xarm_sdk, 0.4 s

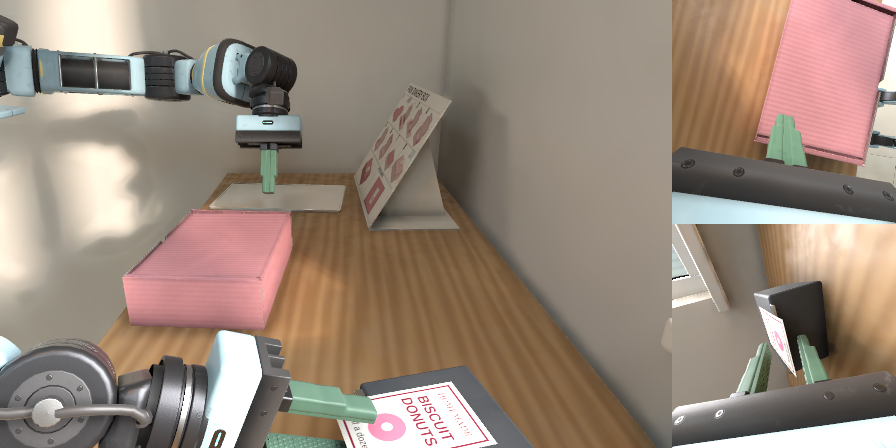R 731 -425 81, 90 23 -37, -36 -9 -93, 33. L 615 90 133, -1 -45 -89, -100 3 0, 0. Base. Camera 714 -726 368, 2 94 -35, 100 -2 0
right.set_servo_cartesian([731.0, -424.7, 80.7, -111.8, 0.4, -75.5])
right.set_gripper_position(258)
left.set_servo_cartesian([614.9, 90.1, 132.6, -179.8, -26.5, -92.0])
left.set_gripper_position(0)
base.move(0.0, 0.0, 0.0)

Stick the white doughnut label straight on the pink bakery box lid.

right.set_servo_cartesian([730.9, -424.8, 81.3, -111.7, 0.3, -75.6])
right.set_gripper_position(3)
left.set_servo_cartesian([614.8, 89.8, 132.3, -179.8, -26.5, -92.0])
